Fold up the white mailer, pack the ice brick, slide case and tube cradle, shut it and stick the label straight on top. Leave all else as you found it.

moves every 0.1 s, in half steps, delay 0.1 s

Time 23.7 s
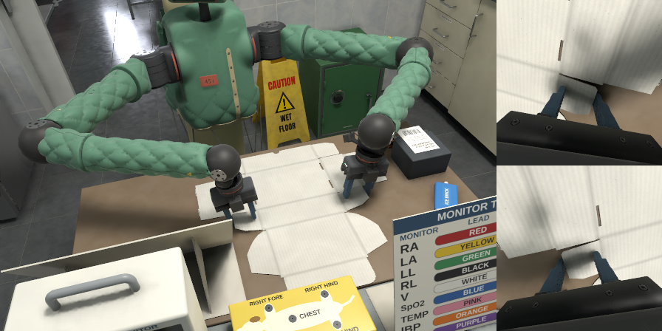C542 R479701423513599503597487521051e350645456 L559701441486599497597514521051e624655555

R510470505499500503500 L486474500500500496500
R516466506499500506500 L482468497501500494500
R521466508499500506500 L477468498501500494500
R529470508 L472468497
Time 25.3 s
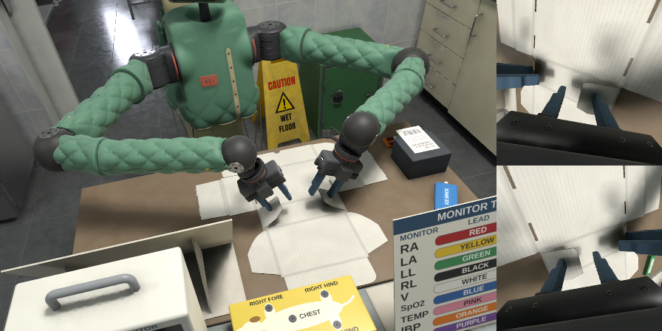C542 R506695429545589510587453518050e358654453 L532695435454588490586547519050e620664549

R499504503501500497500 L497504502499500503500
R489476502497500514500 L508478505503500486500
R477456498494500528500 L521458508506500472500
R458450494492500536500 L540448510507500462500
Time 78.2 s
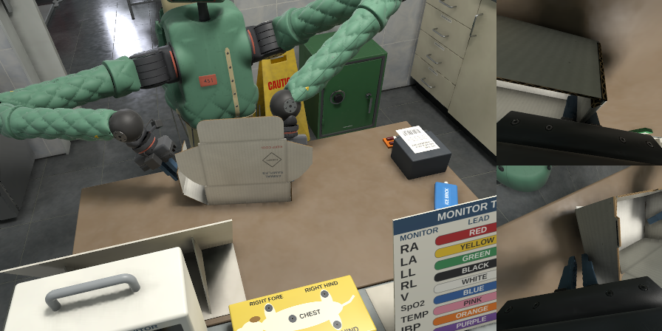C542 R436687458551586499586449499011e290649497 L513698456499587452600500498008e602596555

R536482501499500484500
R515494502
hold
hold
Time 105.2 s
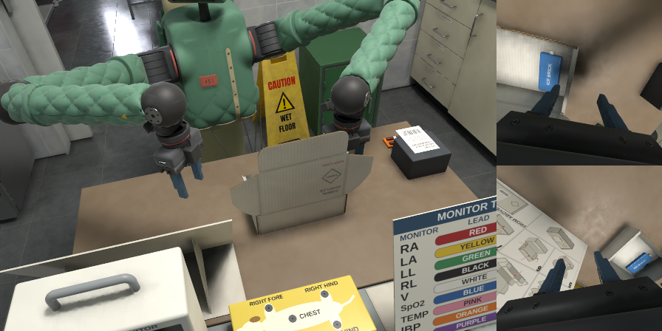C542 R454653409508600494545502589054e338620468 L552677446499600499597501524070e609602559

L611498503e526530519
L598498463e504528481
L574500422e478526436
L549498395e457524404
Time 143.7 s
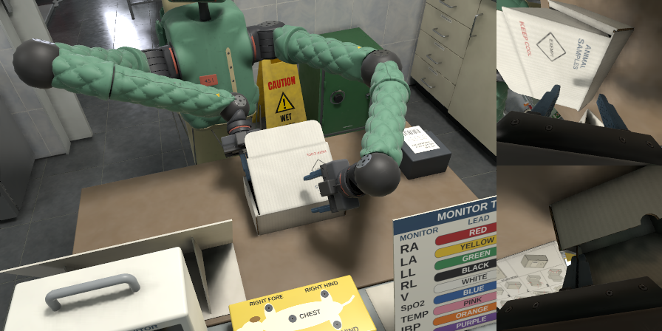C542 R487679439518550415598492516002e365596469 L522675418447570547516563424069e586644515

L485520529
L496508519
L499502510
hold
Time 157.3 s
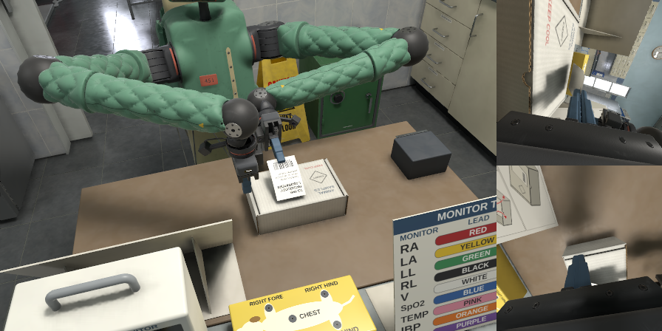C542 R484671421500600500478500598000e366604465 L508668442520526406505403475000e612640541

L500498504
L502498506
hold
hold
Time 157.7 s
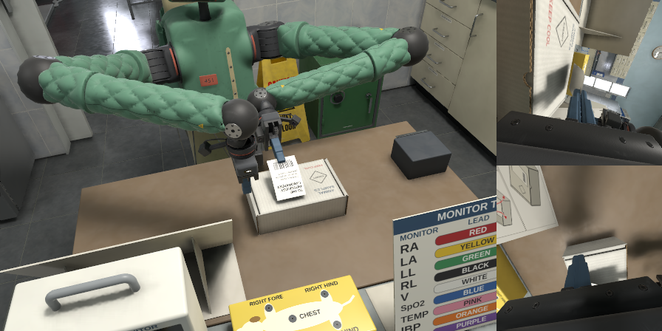C542 R484671421500600500478500598000e366604465 L508669443520526406505403474000e612640541

hold
L499514506
L500528507
L499532510
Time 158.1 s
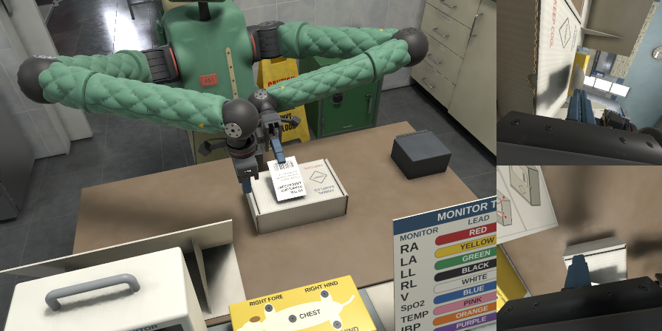C542 R484671421500600500478500598000e366604465 L508671443520526406505404474000e613641541

L498528511
L496532512
L498532511e498524494
L498522508e503514498
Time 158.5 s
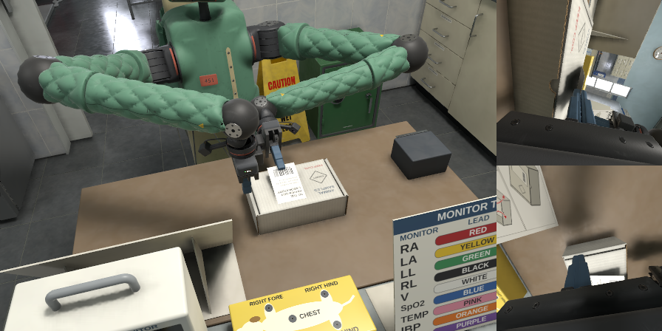C542 R484671421500600500478500598000e366604465 L508678445520526406505403474000e613646540

hold
L499498503
hold
hold
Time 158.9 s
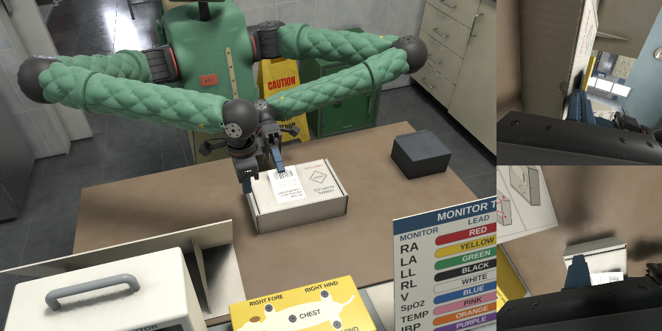C542 R484671421500600500478500598000e366604465 L508680446520526406505403474000e613647540

hold
L499496503
hold
L498496504
hold
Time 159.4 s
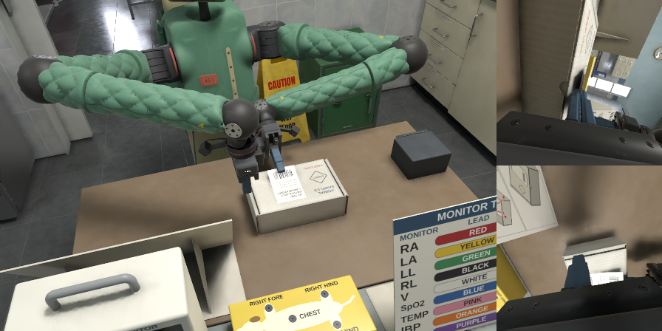C542 R484671421500600500478500598000e366604465 L508680446520526406505403474000e613647540

hold
hold
R547506510
R595518518e595512477
R619524523500500500500e618512477
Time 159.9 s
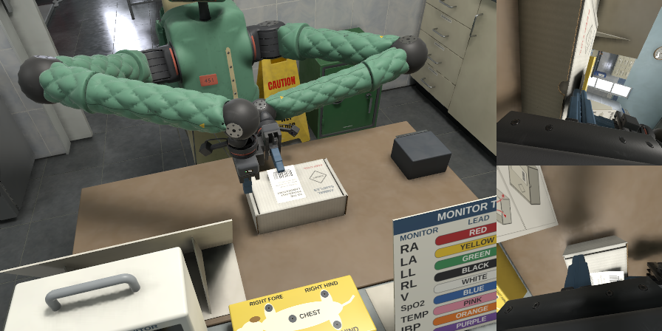C542 R487672422500600500478500598000e369604464 L507680446521526406505403474000e613646540

R611524521e610516482
R580528518e585522484
R545534511e555526486
R515536505e527526487
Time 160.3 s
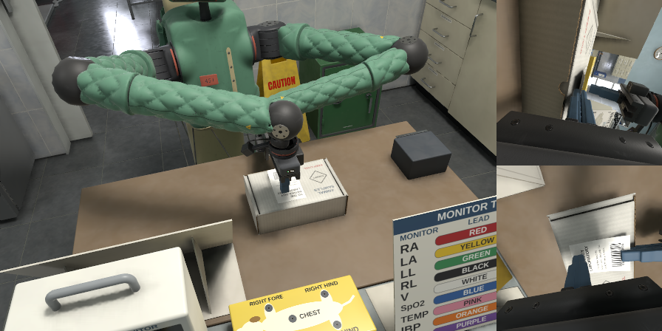C542 R510678426499600500478500598000e389605461 L508680446520526406505403474000e613647540

R501532502
R498518501
hold
hold
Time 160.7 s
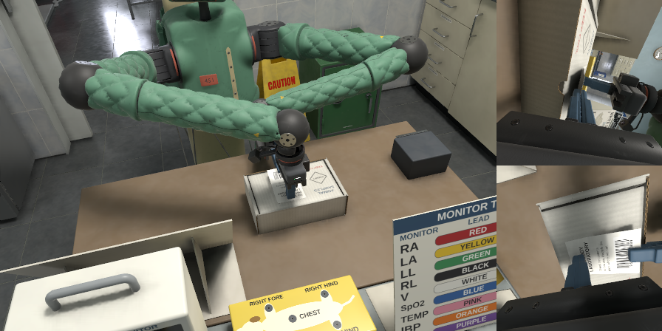C542 R512684426500600500479500598000e391608460 L508680446520526406505403475000e613647540

L499498503500500500514
hold
hold
hold
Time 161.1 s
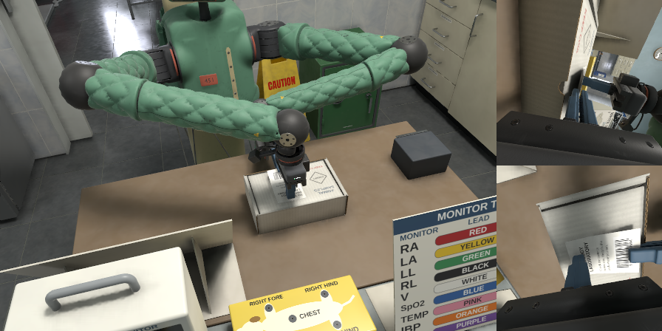C542 R512684426500600500479500598000e391608460 L508680446520526406505403475013e613647540

hold
hold
L495490529
R498506501 L500482555
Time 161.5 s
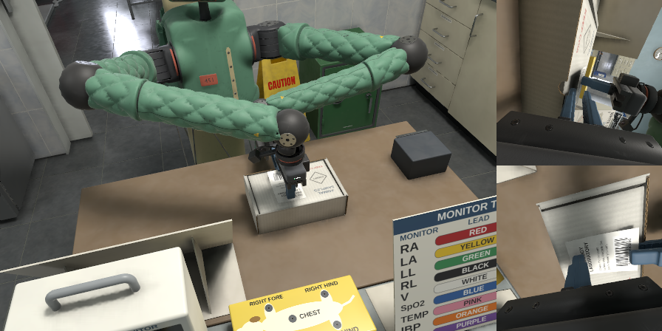C542 R512684426500600500479500598000e391608460 L508680446520526406505403475014e613647540

R498496501 L536472560e540492555
R497488507 L579466549e567488597
R492482536 L611460540e580494629
R488486562 L620460535e576500641
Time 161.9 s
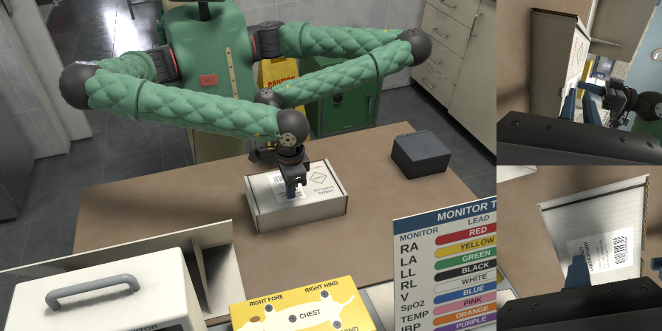C542 R512683427500600500479500598000e390606460 L518675457520526406505403475014e625644558

R487498554 L623458533e568504647
R491514527 L621462529e558508646
R494518506 L619464526
R497512499 L611468524
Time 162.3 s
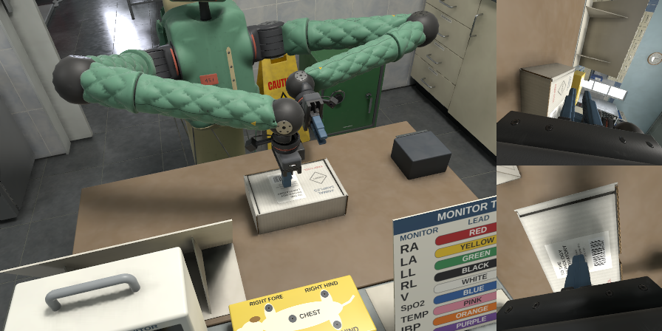C542 R510683436500600499479501598000e388605461 L541667463520526406505403475014e635644583

R497494499 L573474517
R496484505
R488482534e498492504 L497496499
R482488561e490486506
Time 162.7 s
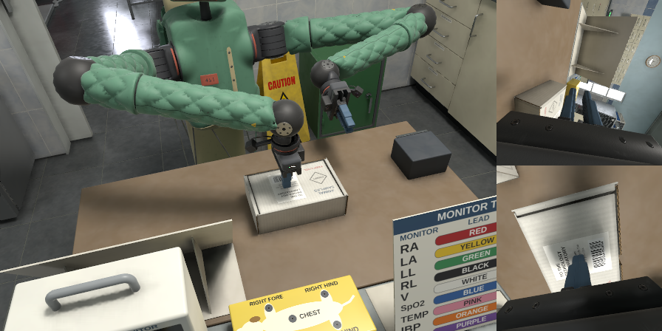C542 R510683436500600500479500598000e387606461 L557663467520526406505403474014e640647601

R486500556e494496502
R493510530e504510495
R498518508e511516491
Re512514492
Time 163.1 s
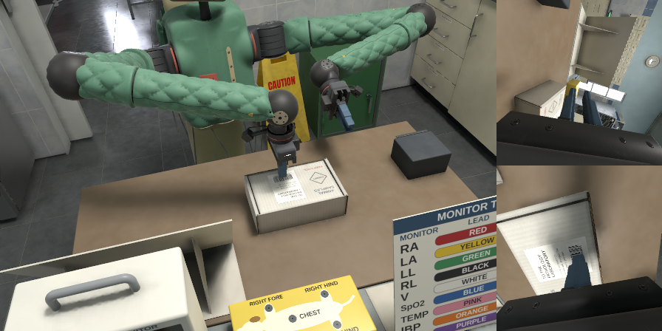C542 R508683446500600500478500598000e385603462 L557663467520526406505403475014e640647602

R497492499
R496482500
R497482502
hold
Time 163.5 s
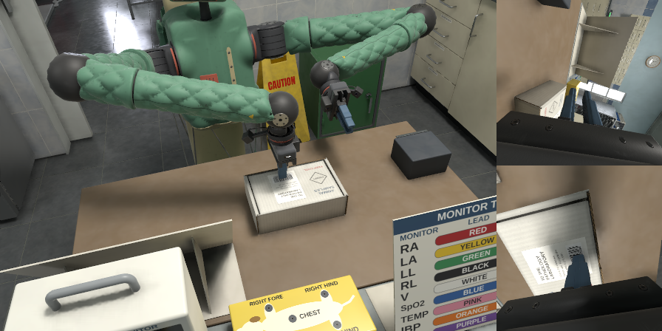C542 R508683445500600500478500598000e384603462 L557663467520526406505403474014e640647601

hold
hold
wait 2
R497496502 L496496500
R497494502
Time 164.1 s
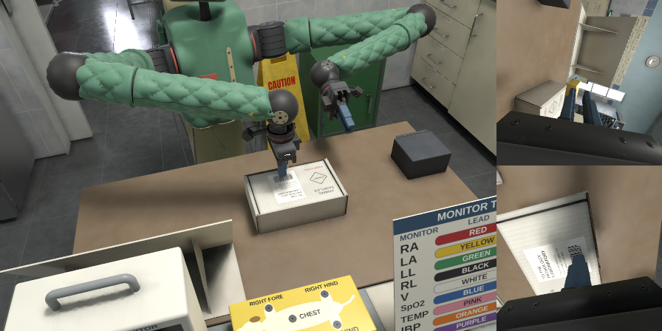C542 R508682446500600500479500598000e384603462 L557663467520526406505403475014e640647601

hold
hold
hold
R486462497500500500540e496492505 L497496499500500500536
R467428493500502500540e477480512
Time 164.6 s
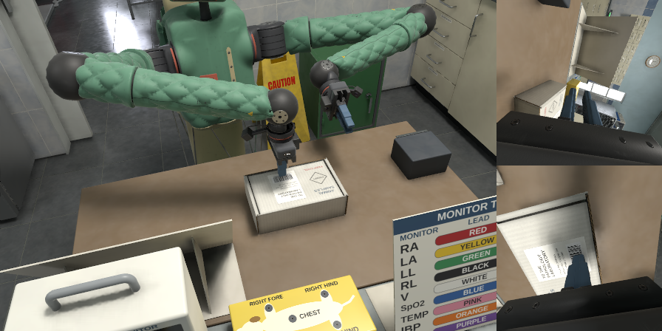C542 R508682446500600500479500598000e384603462 L557663467520526406505403475014e640647601

R430420483499502498540e440484514
R396436474500500500540e413496516 L495496503
R379450466502500499527e402506518
R375452464e401510520
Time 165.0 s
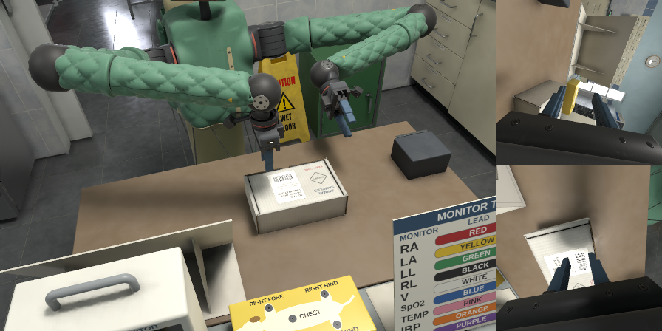C542 R495668442500600500479500598042e371598467 L557663467520526406505403475050e640646601

R377452464e405512523
R386454471e417512522
R427470483
hold
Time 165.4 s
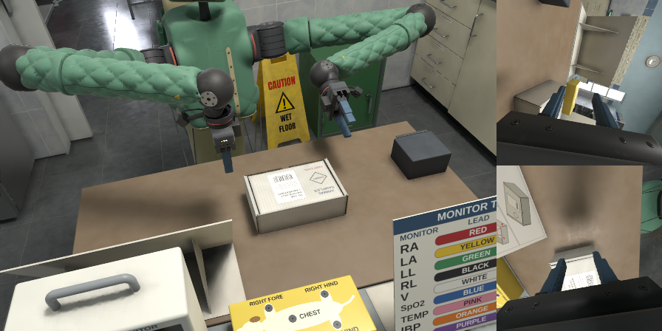C542 R470659435501600501479500598050e349600472 L557663467520526406505403474050e640647601

hold
hold
R498498501
hold
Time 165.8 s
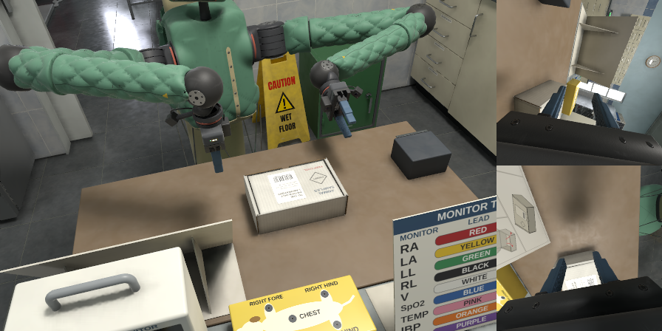C542 R467658434501600501479500598050e346600473 L557663466520526406506403474050e640647601

hold
R497496502 L497494502
hold
hold
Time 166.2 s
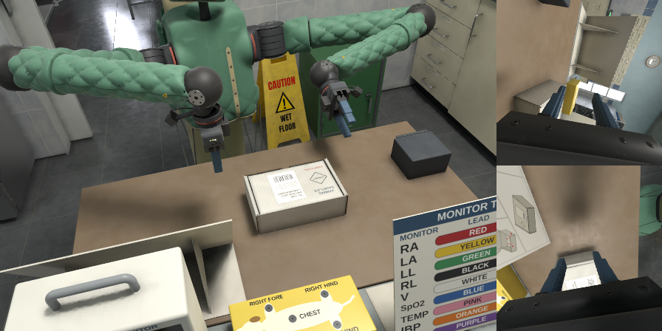C542 R467658434501600501479500598050e346600473 L556663467520526406505403474050e640647601

R497498502
hold
hold
hold
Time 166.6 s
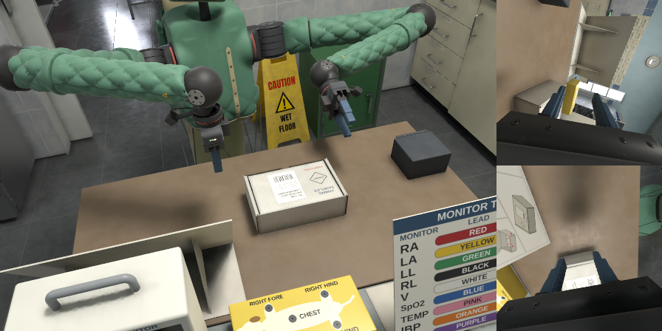C542 R467658434501600501479500598050e346600473 L557663467520526406505403474050e640647601

hold
hold
hold
hold
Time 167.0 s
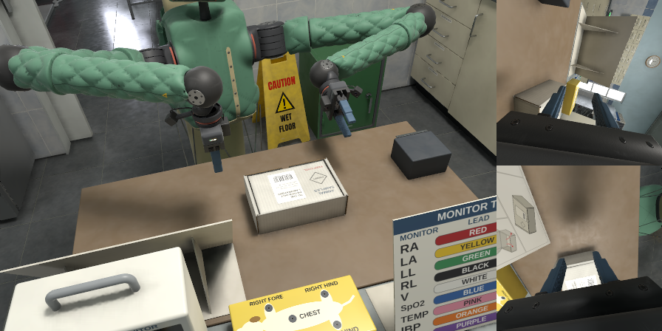C542 R467658434501600501479500598050e346600473 L557663467520526406505403474050e640647601

done
